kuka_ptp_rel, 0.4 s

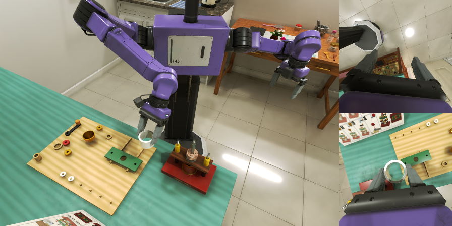R joints 132 28 47 111 -68 -83 -45, 533 -169 1010, 41 -30 -86, -59 -81 0, 57. L joints 134 113 71 137 -15 -159 37, 291 409 1051, 0 0 -100, 87 50 0, 94. Torso joints 758. Base. Camera 978 -98 1553, -72 1 -69, 0 100 2

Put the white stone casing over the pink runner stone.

R: PTP_REL {A1 -0.77, A2 -11.47, A3 6.12, A4 -10.75, A5 8.46, A6 -3.14, A7 -2.50}
R: GRIP(47.0)
L: PTP_REL {A1 0.02, A2 -0.06, A3 -0.04, A4 -0.01, A5 -0.02, A6 0.04, A7 0.01}
